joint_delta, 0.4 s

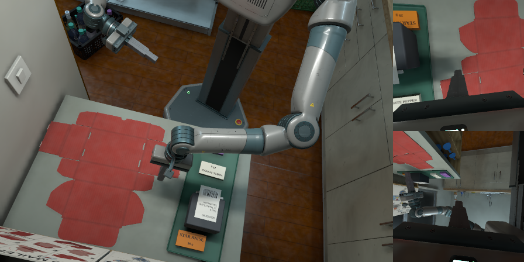R joints -2 60 -22 116 -51 60 -84, 372 -196 1058, -6 97 -25, -100 -4 8, 0. L joints 61 20 -80 80 55 -73 83, 693 59 910, 22 -10 -97, 37 -91 18, 0. Torso joints 892. Base. Camera 960 189 1909, -44 -10 -89, -51 85 15

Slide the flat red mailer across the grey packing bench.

R485474505481560412607500 B500500500
